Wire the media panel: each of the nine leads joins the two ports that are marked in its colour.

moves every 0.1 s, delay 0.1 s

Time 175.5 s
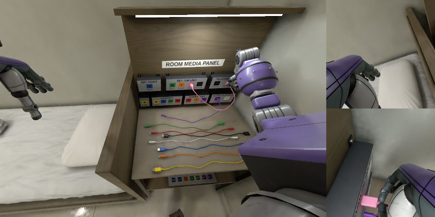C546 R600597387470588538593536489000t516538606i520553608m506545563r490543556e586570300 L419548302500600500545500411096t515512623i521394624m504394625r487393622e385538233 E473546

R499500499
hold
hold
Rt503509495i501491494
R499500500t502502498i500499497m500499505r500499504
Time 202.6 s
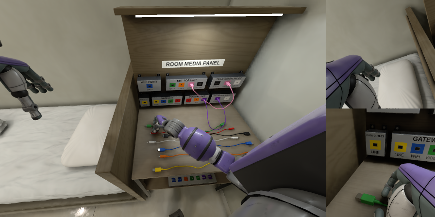C546 R484642346447585505500495600015t517526606i517568608m506543574r490541566e567603270 L419548302500600500545500411096t515512623i521394624m504394625r487393622e385538233 E473546

R490498504
R481497508
R483501507
R494507503
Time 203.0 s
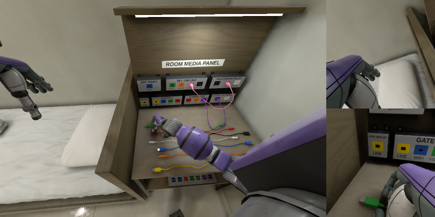C546 R479641348447585504500495600015t517526606i517568608m506543574r490541566e562603272 L419548302500600500545500411096t515512623i521394624m504394625r487393622e385538233 E473546

R500508500
R501506501
R500503506
R500501511
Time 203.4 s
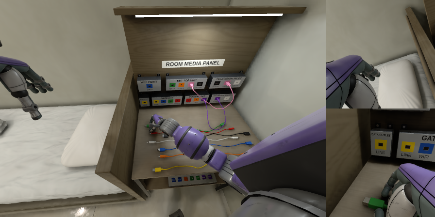C546 R478644348447585505500495600015t518526606i517568608m506543574r490541566e561603272 L419548302500600500545500411096t515512623i521394624m504394625r487393622e385538233 E473546

R499499513
R500500512
R500504506
R500507500
